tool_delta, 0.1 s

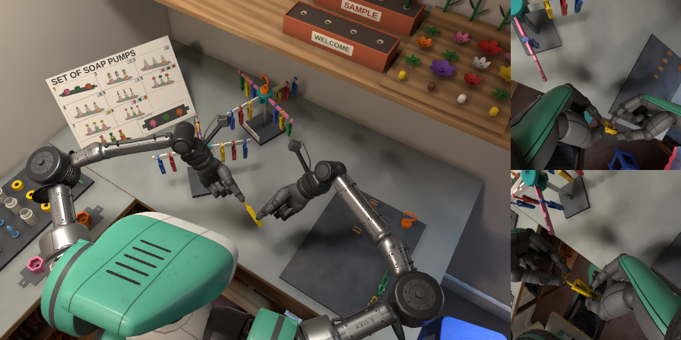R 9 958 536, -79 33 -52, -1 84 54, 9, tips 15 31 124, 16 64 125, 7 45 65, -10 42 58, -22 41 52. L -43 933 575, 63 45 -63, 5 -84 -54, 1, tips 15 -35 124, 16 -57 125, 7 -45 63, -10 -42 56, -22 -42 51. Base. Camera 1181, 0 82 58, 100 0 0

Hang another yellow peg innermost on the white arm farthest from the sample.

R501500496t500499500i500500500m500497505r500499505l500500504 Lt501489496i502511496m500500500r500500500l500500500 B500500500
